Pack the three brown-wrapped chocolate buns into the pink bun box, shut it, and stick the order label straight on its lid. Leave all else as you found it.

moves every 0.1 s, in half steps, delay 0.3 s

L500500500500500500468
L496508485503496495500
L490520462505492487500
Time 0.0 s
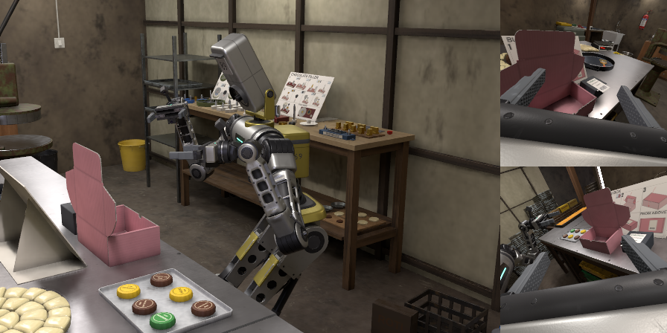C516 R419608802489506401402516512110e449673860 L445612681403507522523506597110e529674665

L482534428509486478500
L476548401512480468500
L474558388514476464500
L475562386514472462500
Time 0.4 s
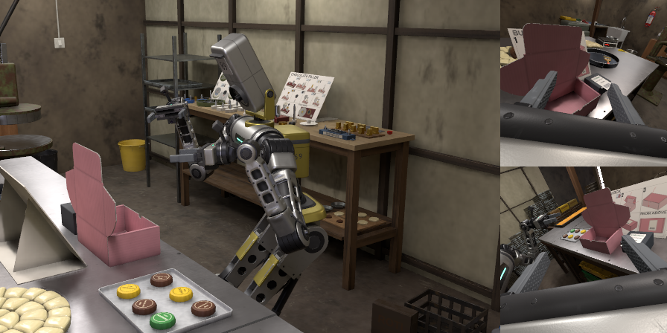C516 R419608802489506401402516512110e449673860 L443615675403513519519502598078e530673664

L477562385513472462500
L480562385512472463500
L483566386512470463500
L487568388511468465500
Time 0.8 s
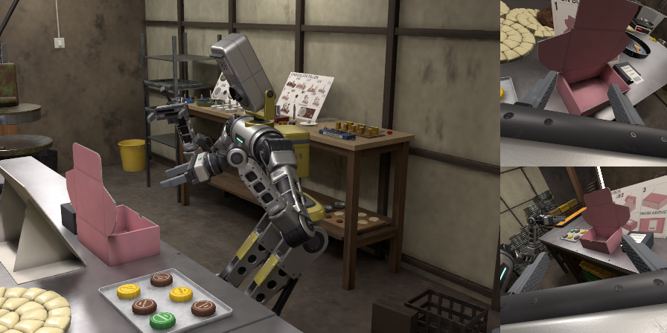C516 R419608802489506401402516512110e449673860 L438628651407538504500489599078e533665658

L492568386507464468500
L497570386505462471500
L501570386502462474500
L506568386501460476500e470468485
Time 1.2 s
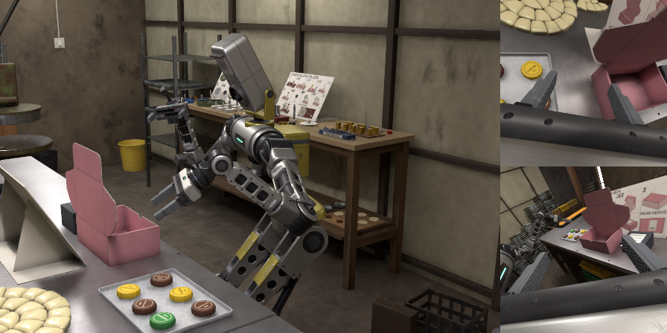C516 R419608802489506401402516512110e449673860 L434642626421561489474484595078e533653651

L510568386499458475500e453488492
L511570389498458477500e437504497
L510560404498464481500
L507546429498472486500
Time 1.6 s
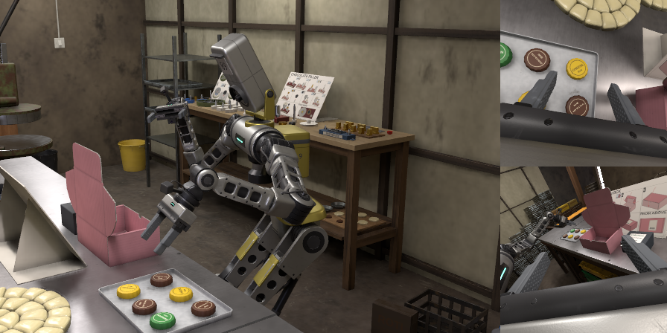C516 R419608802489506401402516512110e449673860 L435657602441575471445490583078e530643647

L504526457496484489500
L499510484
L499500497498498499500
hold
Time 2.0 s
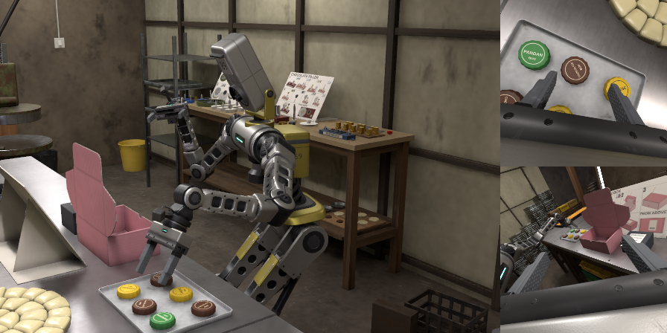C516 R419608802489506401402516512110e449673860 L438669583460582459426499568078e517644646

L497500501
L494510495
L491526487500502500500
L488542480500506500500
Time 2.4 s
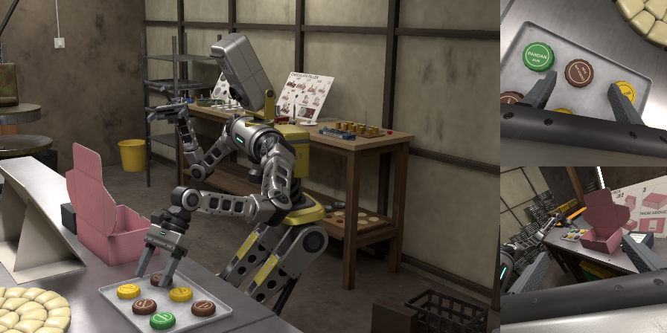C516 R419608802489506401402516512110e449673860 L438670582462582457425500567078e515644647

L485548477499506502500
L484544478499504502500
L489534481500504500500
L493524487
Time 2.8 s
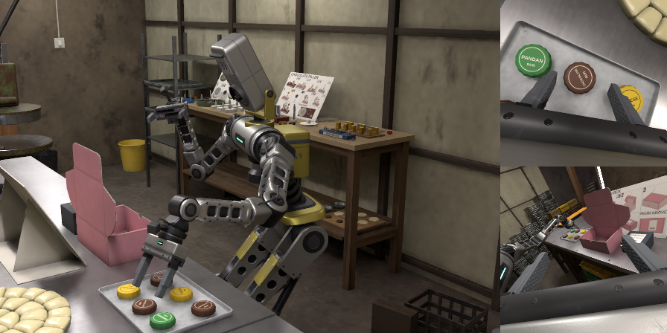C516 R419608802489506401402516512110e449673860 L436676579461582458427500569078e512645647

L496516491
L496510496
hold
hold
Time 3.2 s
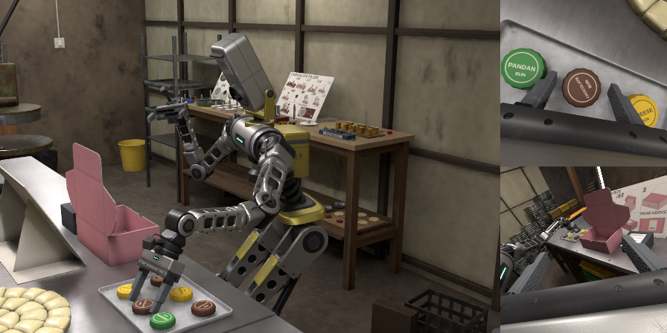C516 R419608802489506401402516512110e449673860 L433683575460582459429500570078e506646649

L501500498500500500476
hold
hold
L499492502
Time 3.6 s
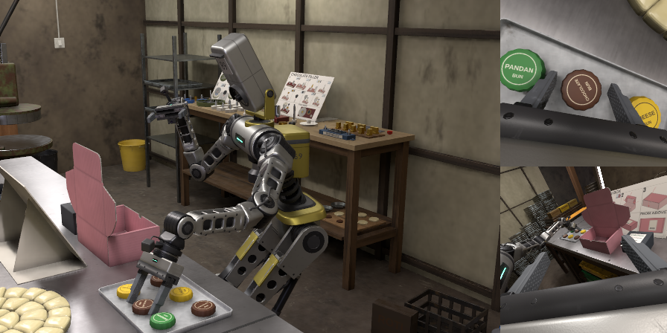C516 R419608802489506401402516512110e449673860 L433684575460582459429500570073e505647649

L498482504500502500496
L499464511498502499500
L496448525497504501500
L492438547496508500500
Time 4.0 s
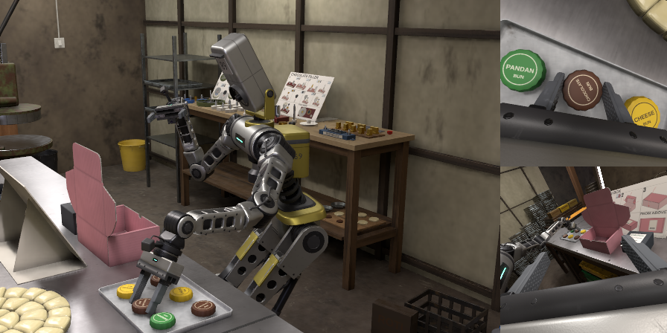C516 R419608802489506401402516512110e449673860 L433683575460582459429500570057e505646649

L487438574494514499500
L482446594492518498500e540502496
L481456605491520500500e535506497
L478464610491522500500
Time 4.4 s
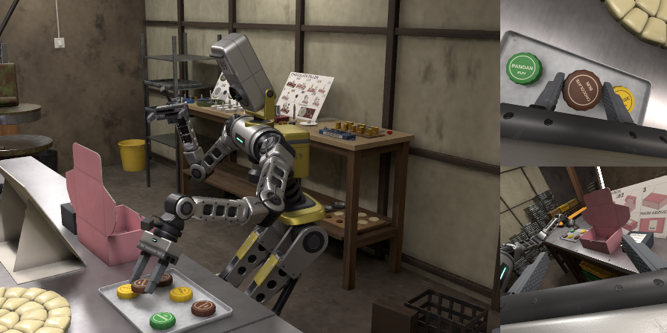C516 R419608802489506401402516512110e449673860 L432672583458581459432502574057e510645648

L477468612494524499500
L475472615496528500500
L473476616498532499500
L470480617503536499500
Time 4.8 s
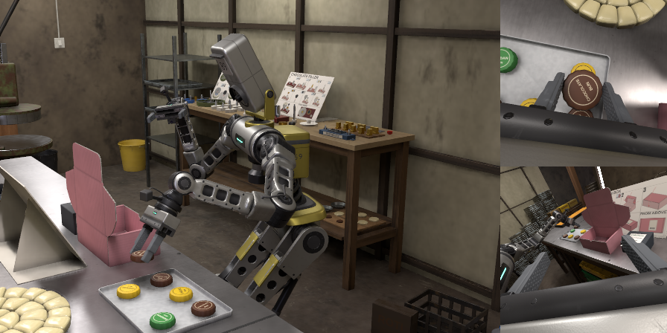C516 R419608802489506401402516512110e448673860 L427662605452578460444509583057e518645647

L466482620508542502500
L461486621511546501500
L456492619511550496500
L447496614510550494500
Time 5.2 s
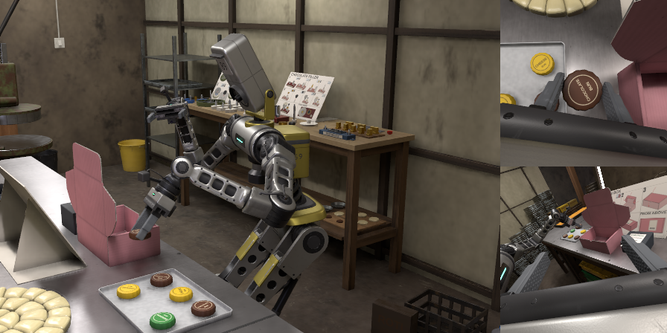C516 R419608802489506401402516512110e448673860 L421657631444578472466509594057e518645647

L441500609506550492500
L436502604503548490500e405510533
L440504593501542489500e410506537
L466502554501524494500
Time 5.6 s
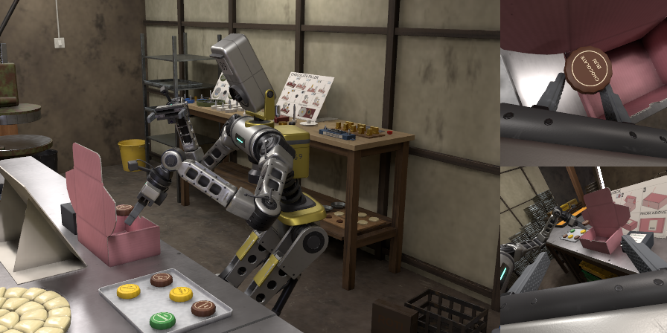C516 R419608802489506401402516512110e448673860 L411655656441581499502502600053e507648649

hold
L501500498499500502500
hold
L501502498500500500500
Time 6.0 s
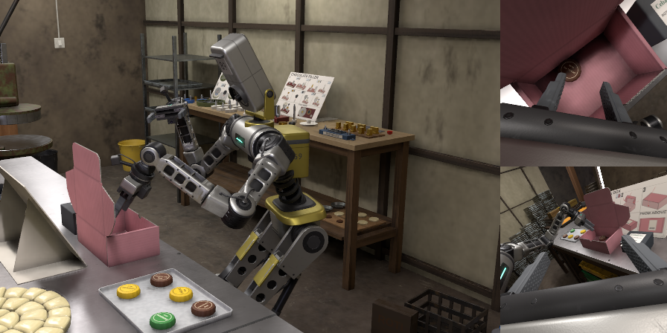C516 R419608802489506401402516512110e449673860 L401656671448584514526501596053e490649655

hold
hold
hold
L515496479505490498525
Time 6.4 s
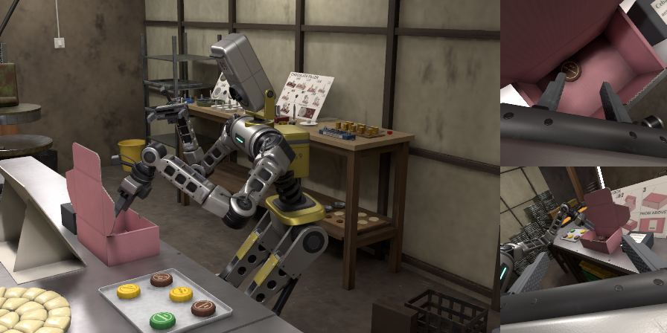C516 R419608802489506401402516512110e449673860 L401656671447584513526501596053e490649655

L533492456509478496500
L550486431514464494500
L561484414518454491500
L562486408517448488500
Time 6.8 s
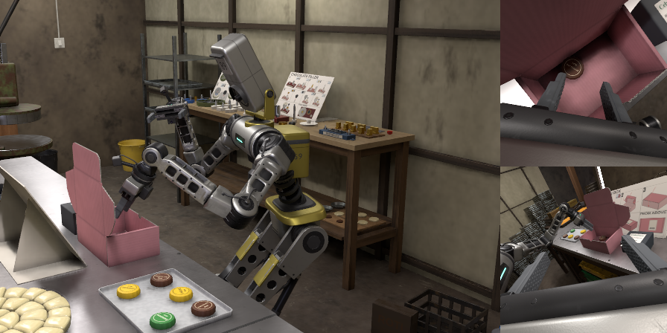C516 R419608802489506401402516512110e449673860 L404656668447584513521499598068e492649655

L557490414514446489500
L547494425511446488500
L539500432506446488500e514490494
L532508442501446489500
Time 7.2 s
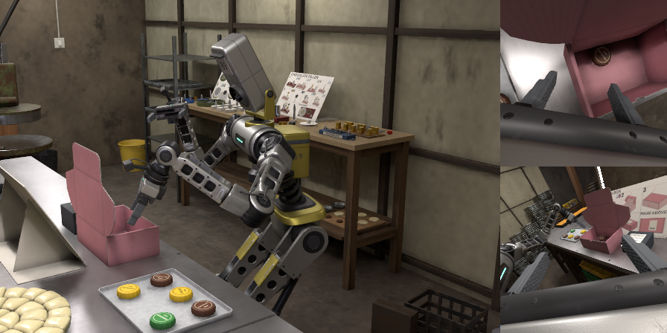C516 R419608802489506401402516512110e449673860 L416653650450586505486486598078e502646649

L530516446496444491500
L530526450490444493500
L533532452487446495500
L535536453485446499500
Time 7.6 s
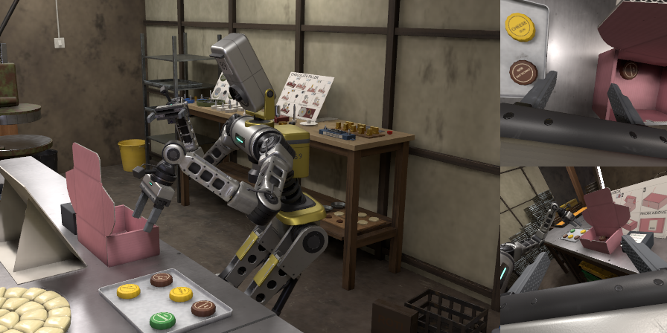C516 R419608802489506401402516512110e449673860 L425653636458590489447485583078e507644648

L536540455482446500500
L537544458480448499500
L536544460480450499500
L531536466485458499500e510498498
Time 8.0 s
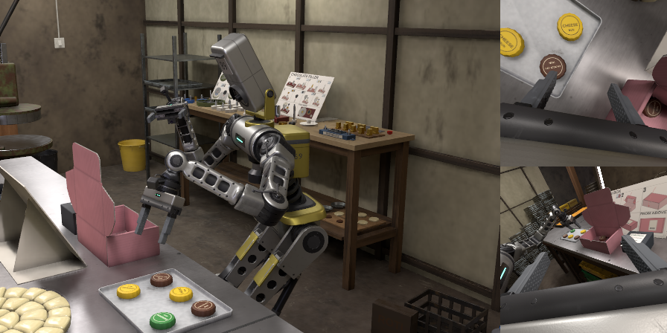C516 R419608802489506401402516512110e449673860 L432660625470589465417494556078e512644647

L522526478489470499500
L513512488493484501500
hold
L500500500
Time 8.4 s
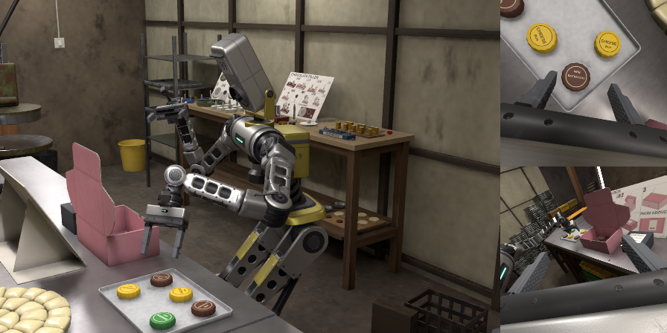C516 R419608802489506401402516512110e449673860 L439669617486583446403500525078e516645647

hold
L501502498
L499516493
L496532489
L497544487
L497546483
